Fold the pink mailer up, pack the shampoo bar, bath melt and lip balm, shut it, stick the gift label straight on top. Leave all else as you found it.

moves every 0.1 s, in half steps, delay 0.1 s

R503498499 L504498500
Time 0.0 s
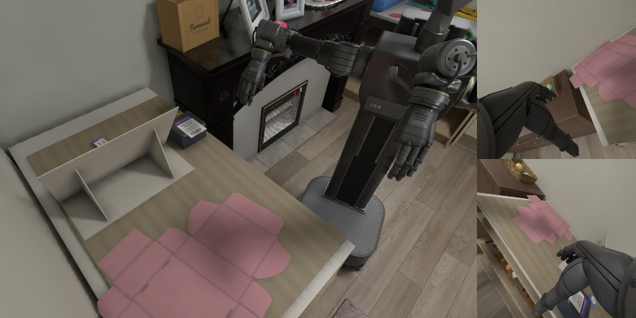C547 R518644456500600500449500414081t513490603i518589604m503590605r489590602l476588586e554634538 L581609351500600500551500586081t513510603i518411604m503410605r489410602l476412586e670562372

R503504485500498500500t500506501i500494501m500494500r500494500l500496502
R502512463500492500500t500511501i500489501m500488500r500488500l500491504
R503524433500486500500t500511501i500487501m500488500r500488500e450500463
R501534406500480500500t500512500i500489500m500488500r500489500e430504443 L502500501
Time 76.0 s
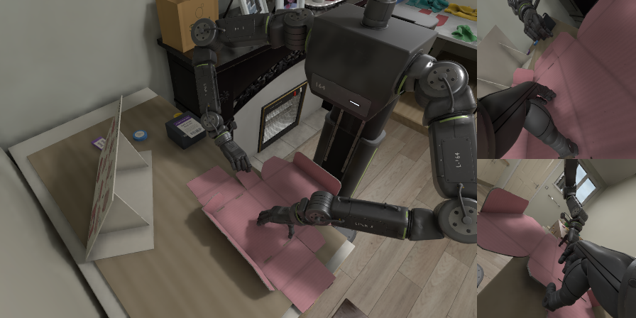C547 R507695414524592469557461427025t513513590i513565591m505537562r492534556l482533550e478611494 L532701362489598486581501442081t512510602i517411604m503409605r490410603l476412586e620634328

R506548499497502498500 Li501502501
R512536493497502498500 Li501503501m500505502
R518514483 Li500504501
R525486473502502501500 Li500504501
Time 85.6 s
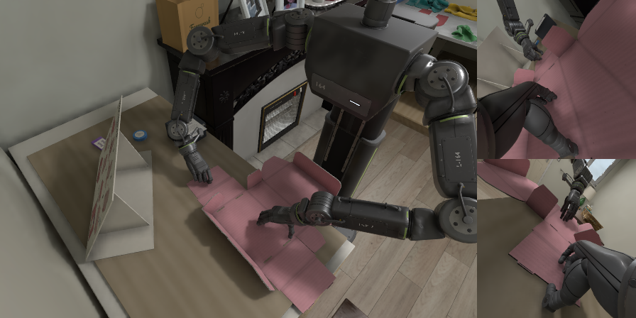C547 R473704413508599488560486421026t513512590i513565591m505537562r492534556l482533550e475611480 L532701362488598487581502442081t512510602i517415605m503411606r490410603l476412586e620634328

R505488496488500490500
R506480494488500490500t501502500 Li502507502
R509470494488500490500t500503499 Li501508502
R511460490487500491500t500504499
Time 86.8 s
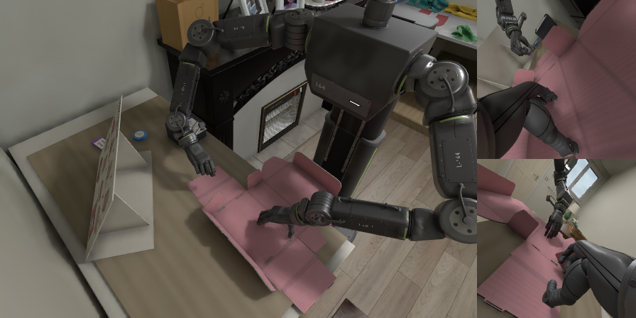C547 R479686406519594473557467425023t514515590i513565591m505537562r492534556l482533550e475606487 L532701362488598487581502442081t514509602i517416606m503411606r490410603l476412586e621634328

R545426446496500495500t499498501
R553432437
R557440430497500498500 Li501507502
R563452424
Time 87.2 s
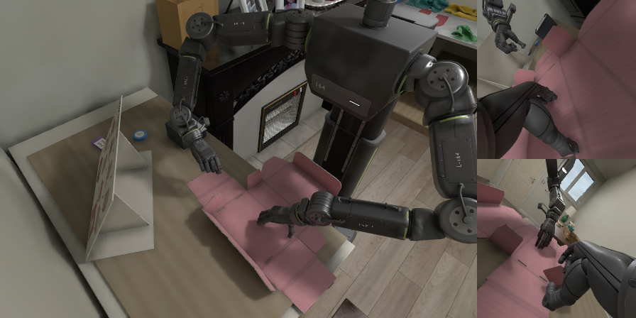C547 R485677398521594472556465425025t513513590i513565591m505537562r492534556l482533550e474601484 L532701362488598487581502442081t514509602i518416606m503411606r490410603l476412586e621634328

R565464421 Li501507501
R563476424
R557486434 Li501506501
R527490470500500500500
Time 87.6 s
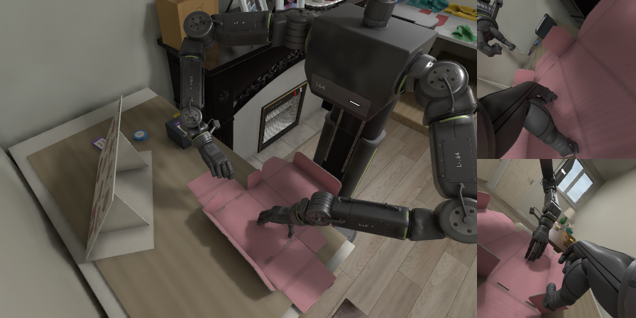C547 R494671386521593472556464425025t513513591i513565591m505537562r492534556l482533550e473599476 L532701362488598487581502442081t514509602i517416605m503411606r490410603l476412586e620634328

R497492508503500502500 Li501508502
R467492543505500503500e500476529 Li501507502
R450488563506500506500 Li501507501
R451466568511500509500
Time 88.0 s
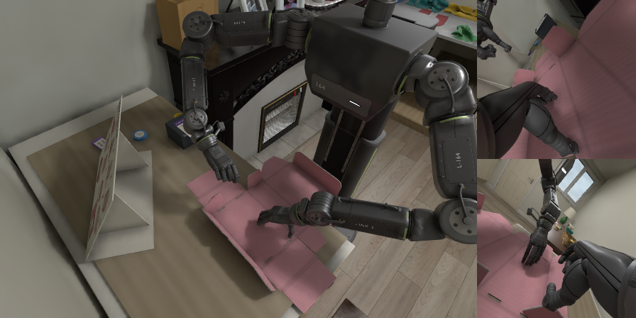C547 R494670387520594473556466425025t513513591i513565591m505537562r492534556l482533550e473597478 L532701362488598487581502442081t514509602i517416606m503411606r490410603l476412586e620634328

R461448563516500513500e507442552
R478450545515500510500 Li501507502
Li501507502
hold
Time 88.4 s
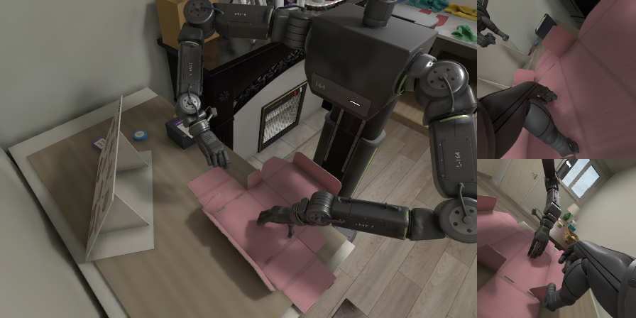C547 R488664396515597479558474423025t513513591i513565591m505537562r492534556l482533550e474589485 L532701362488598487581502442081t514509602i517416606m503411606r490410603l476412586e620633328

hold
R500498500
hold
Li502506501
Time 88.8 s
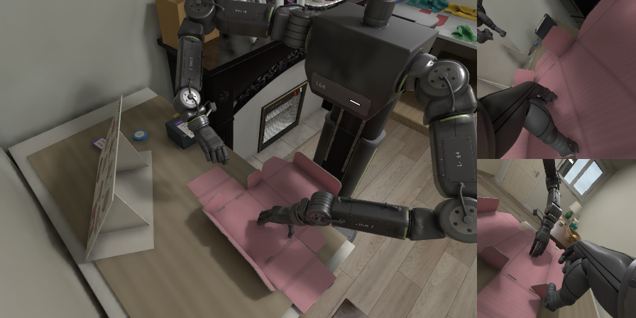C547 R488663397515597480558476422025t513513591i513565591m505537562r492534556l482533550e474589485 L532701362488598487581502442081t514509602i517416606m503411606r490410603l476412586e620633328

hold
Li502505501
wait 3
Li501506501
R500498496497500501500
R499496487492502502500
R495490471482504502500 Li501507502
R488484449471510505500e499520494 Li501508502
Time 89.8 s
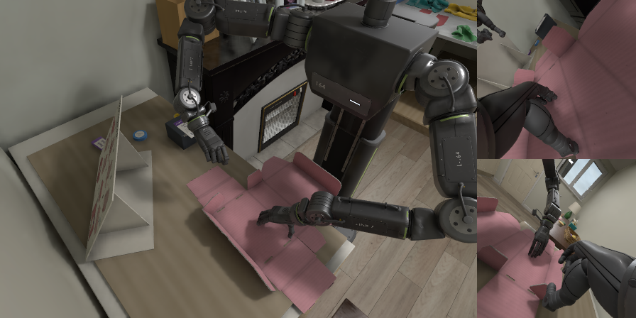C547 R488662395514596477558473423025t513513591i513565591m505537562r492534556l482533550e474590485 L532701362488598487581502442081t514509602i518416606m503411606r490410603l476412586e620633328

R476478430461518508500e498524492
R462474416455526511500e499534487 Li501507501
R442474410450536518500e499550490
R421480416454546523500e500556496 Li501506501
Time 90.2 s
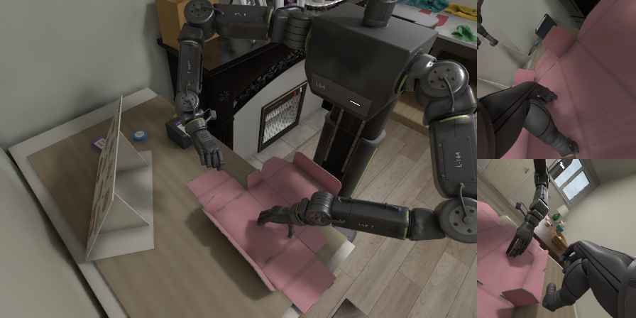C547 R482658383506589456551459424025t513513591i513565591m505537562r492534556l482533550e474594484 L532701362488598487581502442081t514509602i517416606m503411606r490410603l476412586e620634328

R399494428463556528500e504568498 Li501507501
R384516451479564532500e506572502
R376542482498566532500e511580505 Li501508502
R382572517522562529500e515582510
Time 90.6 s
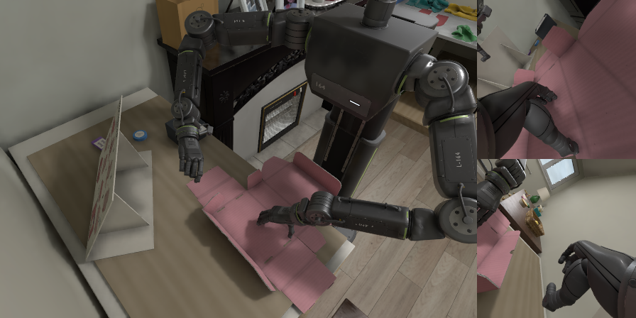C547 R465658373478580445534453418025t513513591i513565591m505537562r492534556l482533550e474603483 L532701362488598487581502442081t514509602i517416605m503411606r490410603l476412586e620634328

R401600550542552520500e519584515
R430622579559536507500e525586521
R466630600570516495500e526580522
R504628612570494483500e529574526
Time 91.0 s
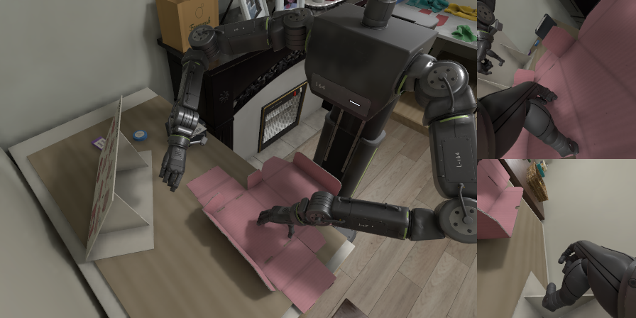C547 R451675383461588473515478404025t513513591i513566591m505537562r492534556l482533550e477616485 L532701362488598487581502442081t514509602i517417606m503411606r490410603l476412586e621634328

R539614613563474472500e531566530
R565592606550458463500e531558530 Li502507501
R580568594533448457500e529550528
R585544579518444454500e529544526 Li502506501
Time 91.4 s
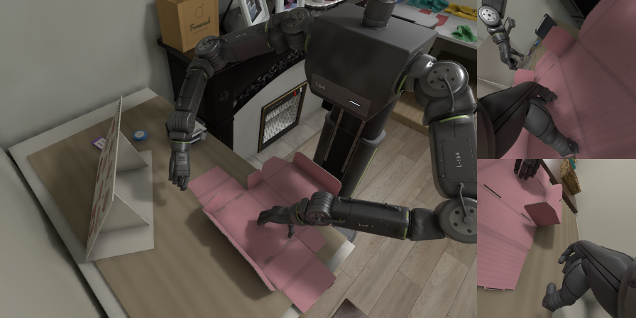C547 R458691400478598496530503405025t513513591i513566591m505537562r492534556l482533550e482625490 L532701362488598487581502442081t514509602i518416606m503411606r490410603l476412586e621634328

R580524564502446456500e525538523 Li501507501
R571508548492452461500e523532520 Li501508502
R557498537487460468500e518524516
R543494525487470475500e514518511 Li501509502
